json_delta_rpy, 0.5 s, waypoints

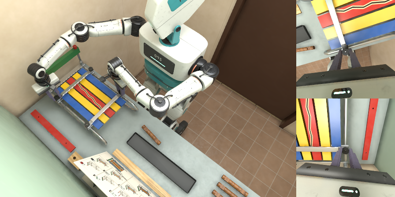R 613 -366 148, 0 0 -100, 100 -9 0, 27. L 331 -117 148, 0 0 -100, -11 -99 0, 29. Base. Camera 711 422 1255, -36 -31 -88, -67 74 2

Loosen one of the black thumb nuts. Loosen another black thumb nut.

{"right": {"position": {"x": 0.0, "y": 0.0, "z": 1.0}, "rotation": {"roll": 0.0, "pitch": 0.0, "yaw": 62.6}, "grip": 0.13}, "left": {"position": {"x": 0.9, "y": -0.5, "z": 0.0}, "rotation": {"roll": -0.2, "pitch": 0.0, "yaw": 62.5}, "grip": 0.16}, "base": {"forward": 0.1, "left": 0.0, "turn_left": 0.0}}
